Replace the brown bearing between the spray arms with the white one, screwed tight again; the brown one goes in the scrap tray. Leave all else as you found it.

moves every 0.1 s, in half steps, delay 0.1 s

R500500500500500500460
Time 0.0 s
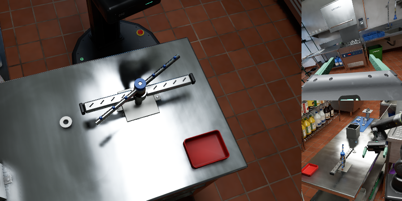C564 R544653465590507543540521411110e486579504

R496506481499502504460
R487516453500506512460
R479526429500508522500
R476530414499510528469
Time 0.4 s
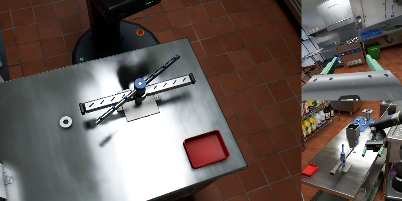C564 R541655458591513540537523410078e487579500

R474532412496512532500
R475534416496514534500
R477532420498514534500
R476530424498514534500
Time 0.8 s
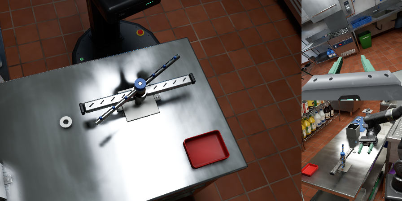C564 R535663437587538530520529406058e488578490

R475530426498514534500
R477530428498514534500
R477528428495514536500
R477528430495514536500
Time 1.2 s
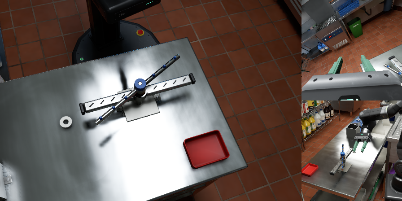C564 R529670420577560521503530405058e488579484

R476528432498514534500
R474528432498514534500
R474528434496514534500
R476528434496514534500
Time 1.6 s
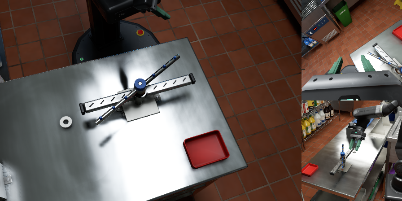C564 R524675407563576514487528405058e489579478

R474528432498514534500
R474528432497514536500
R472530432495514536500
R473530430496514534500
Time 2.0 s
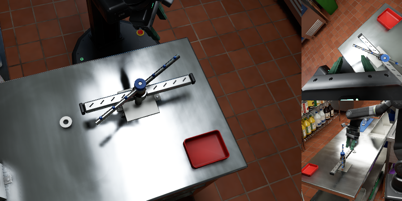C564 R517682390539592506469520407058e492581467

R471532427496514534500
R470534425498514534500
R468540423498512534500
R468544421496512532500
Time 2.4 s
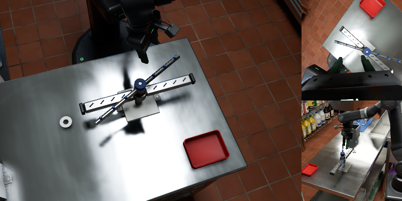C564 R510690373515599502456509410058e497586452

R474544434497510526500
R484538458496508520500
R492526480498504512500
R497510495
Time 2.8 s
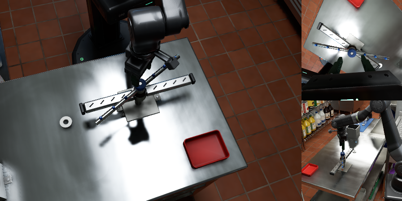C564 R506699362501600501451501413058e501592441

R498502500
hold
hold
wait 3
R501496506
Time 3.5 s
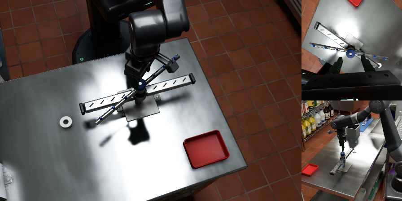C564 R506699362500600501451501413058e501592440

hold
hold
hold
R501520506
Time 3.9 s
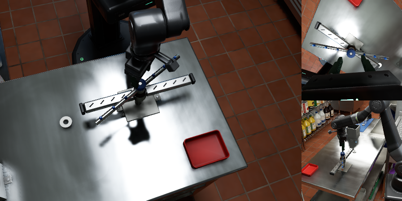C564 R506699362500600500451501413058e501592441

R500542508
R500548508
R500542508
R501536506
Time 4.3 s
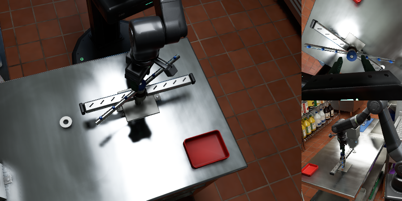C564 R506709364500600501451501413058e502594437

R501528504
R499516504
hold
hold
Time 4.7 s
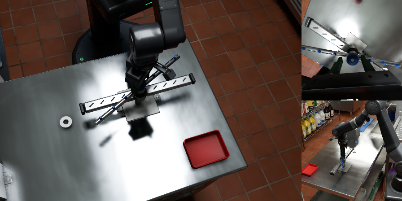C564 R506713364500600501451501413058e503595435

R502498502498500500460
R502498502498500500460
R500498502500500500460
hold
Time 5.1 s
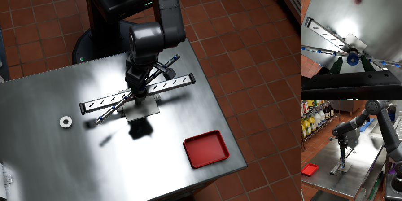C564 R506713364500600500451500413058e503595435

R500500502500500500460
R503498507500500500462
hold
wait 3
R501498506500456500500
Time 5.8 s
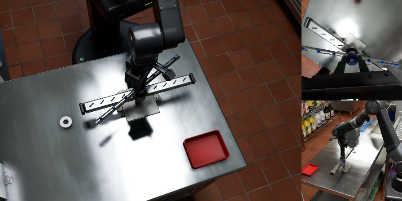C564 R506713363500600500451500413037e503595435

R503498507500412500500
R503498507500394500500
R503498507500392500500
R503498507500394500500
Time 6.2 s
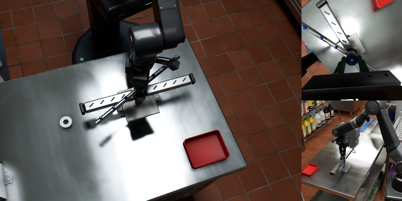C564 R506713363500600500511500401037e503595435

R503498507500394500500
R503498507500394500500
R502498509500394500500
R502496509500394500500
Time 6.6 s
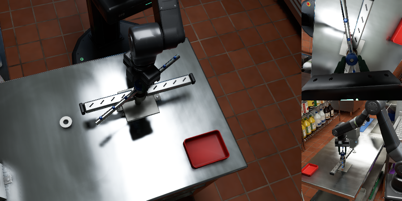C564 R506713363500600500573500432037e503595435

R502496509500394500500
R502496509502394500500
R502496509502394500500
R500496508502394500500
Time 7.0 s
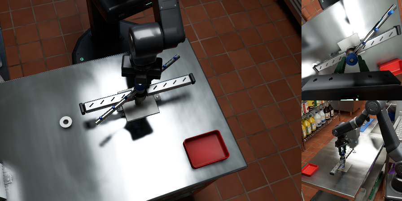C564 R506713363500600500600500505037e503595435

R500496508502394500500
R500496508500394500500
R500496508500394502500
R500496508500394502500
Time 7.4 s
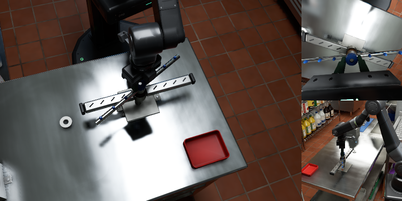C564 R506713363501600500565500576037e503595435

R500496508500394502500
R501496506500394502500
R501494506500394502500
R501494506500394500500
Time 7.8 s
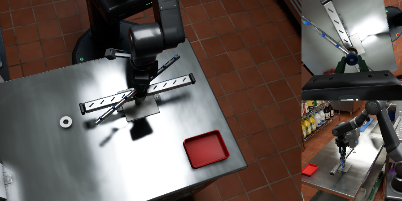C564 R506713363500600500481500598037e503595435

R501494506500394500500
R501494506500394500500
R501494506500394500500
R501494506500394500500
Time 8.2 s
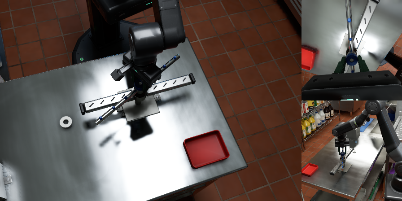C564 R506713363500600500416500554037e503595435

R501494506500402500500
R501494506500438500500
hold
hold
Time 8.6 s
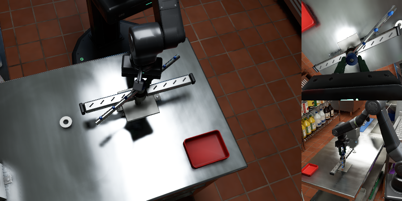C564 R506713363500600500400500500037e503595435

hold
R501494506500500500513
hold
hold
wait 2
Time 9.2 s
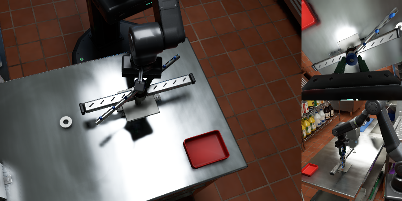C564 R506712363500600500400500500047e503595435

hold
R502500500500524500500
R502500500500568500500
R500498502500598500500
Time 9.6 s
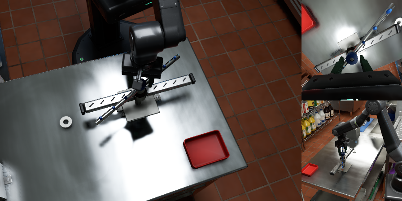C564 R506712364500600500403500524050e503595435

R500498502500608500500
R500498502500608500500
R500500502500608500500
R500500502500608500500
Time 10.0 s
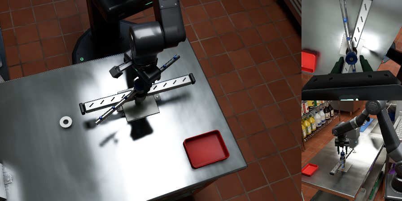C564 R506712364500600500452500588050e503595435

R499498504500608500500
R500498502500608500500
R500498502500608500500
R500500502500608500500
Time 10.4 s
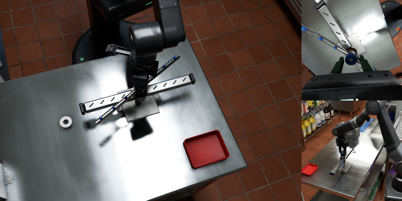C564 R506712364500600500523500597050e503595435

R500500502500608500500
R502498502500608500500
R502498502500608500500
R499498504500608500500
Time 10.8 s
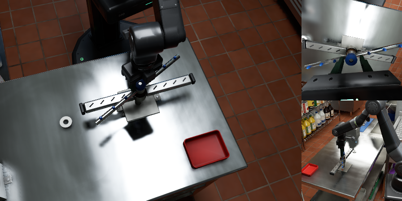C564 R506712363500600500592500539050e503595435

R500498502500608500500
R500498502500608500500
R500500502500608500500
R500500502500608500500
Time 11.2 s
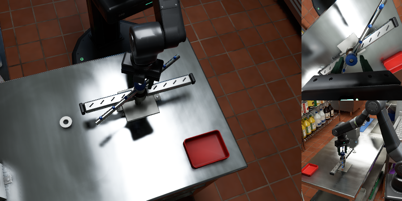C564 R506712363500600500591500458050e503595435

R500498502500608500500
R500498502500610500500
R500498502498610500500
R500500502498608500500
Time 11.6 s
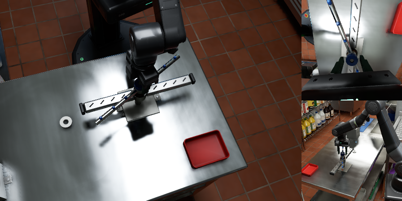C564 R506712363500600500529500404050e503595435

R500500502500608500500
R500500502500608500500
R502498502500608500500
R501498504500582500500
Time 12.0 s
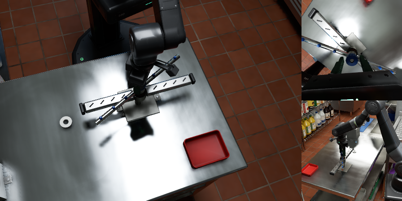C564 R506713363500600500449500414050e503595435

R500498502500538500500
hold
hold
R499498504498500500460
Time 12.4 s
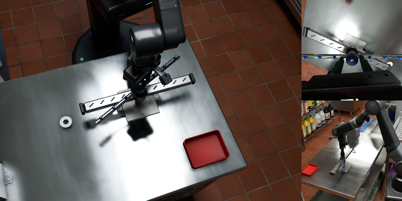C564 R506713363500600501435500424050e503595435

R499498504498500500460
R500498502500500500460
R502500502502500500461
hold
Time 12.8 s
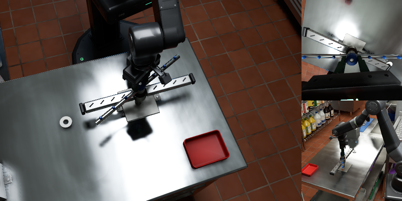C564 R506713363500600500435500424037e503595435

hold
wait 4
R502498502500454500500
R504498503500406500500
R503498505500392500500
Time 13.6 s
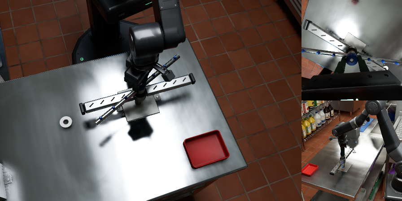C564 R506712363500600500465500406037e503595435

R503498505500392500500
R503498505500390500500
R503498505500390500500
R503498505500390500500
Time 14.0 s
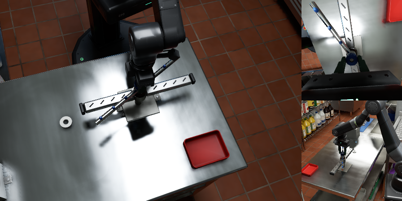C564 R506712363500600500545500411037e503595435

R503498505500390500500
R503498505500390500500
R503496505500390500500
R503496505500390500500
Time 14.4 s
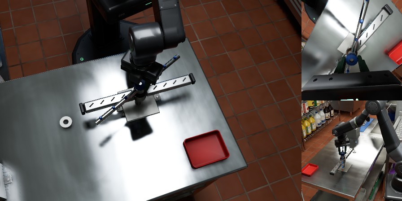C564 R506712363500600500597500474037e503595435

R503496505500390500500
R501496504500392500500
R501496504500392500500
R501496504500390500500
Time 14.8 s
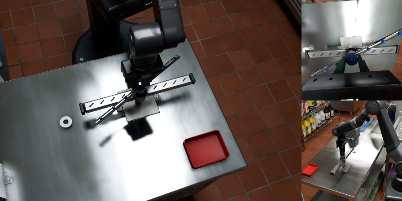C564 R506712363500600500590500545037e503595435

R501496504500390500500
R501496504500390500500
R501496504500390500500
R501496504500390500500
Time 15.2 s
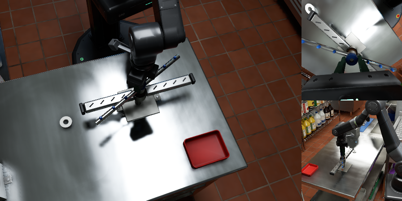C564 R506712363500600500527500596037e503595435

R501494504500390500500
R501494504500390500500
R501494504500390500500
R501494504500390500500
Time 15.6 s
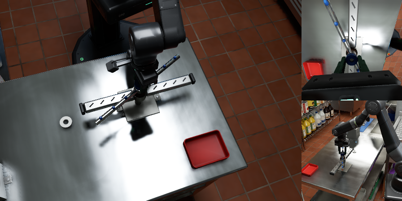C564 R506712363500600500446500584037e503595435

R501494504500390500500
R501494504500390500500
R501494504500398500500
R502494502500438500500
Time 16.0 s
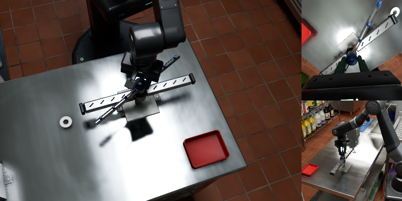C564 R506712363500600500400500509037e503595435

R502494502500478500500
hold
hold
R502494502500500500513
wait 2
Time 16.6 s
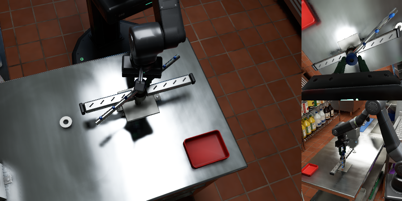C564 R506712363500600500400500500037e503595435

hold
hold
hold
R499500504500508500500
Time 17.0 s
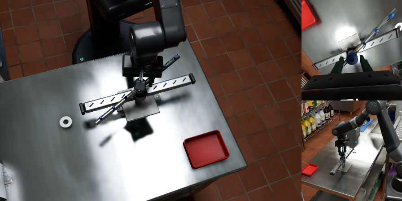C564 R506711363500600500400500499050e503595435

R499500504500546500500
R500498502500586500500
R500498502500604500500
R500500502500608500500
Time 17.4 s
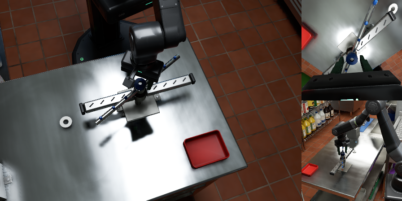C564 R506712363500600500415500552050e503595435

R500500502500610500500
R500498502500608500500
R502498502500608502500
R502500502500608502500
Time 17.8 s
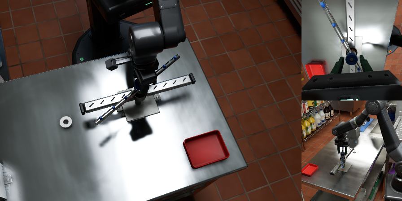C564 R506712363500600500482500598050e503595435

R500500502500608500500
R500498502500608500500
R499498504500608500500
R500498502498608500500
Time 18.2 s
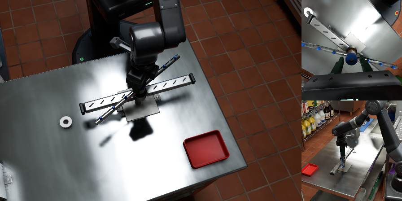C564 R506712363500600500560500580050e503595435

R500500502498608500500
R500500502500608500500
R500498502500608500500
R500498502500608500500
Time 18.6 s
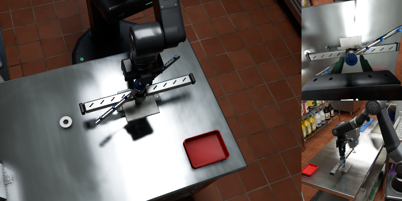C564 R506712363500600500600500509050e503595435

R501498504500608500500
R502500502500608500500
R500500502500608500500
R500498502500608500500
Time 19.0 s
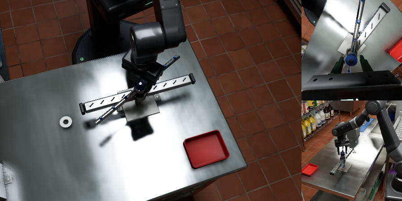C564 R506712363500600500574500432050e503595435

R500498502498608500500
R500498502498608500500
R500498502500608500500
R500500502500602500500
